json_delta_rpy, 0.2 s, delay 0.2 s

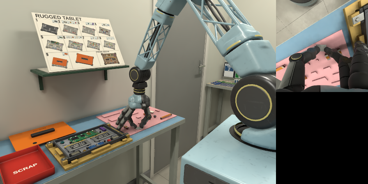R 631 -120 32, 4 0 -100, 59 81 3, 12, tips 0 -19 176, 30 109 170, 0 17 179, -30 109 169. Base. Camera -9 570 461, 66 -71 -25, -73 -68 0

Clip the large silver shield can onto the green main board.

{"arm": {"position": {"x": 2.4, "y": 6.2, "z": 17.7}, "rotation": {"roll": 0.0, "pitch": 0.0, "yaw": 0.2}, "grip": 0.00, "index": {"index_x": 0.0, "index_y": -3.2, "index_z": 2.0}, "ring": {"ring_x": 0.0, "ring_y": -3.4, "ring_z": 1.1}}}
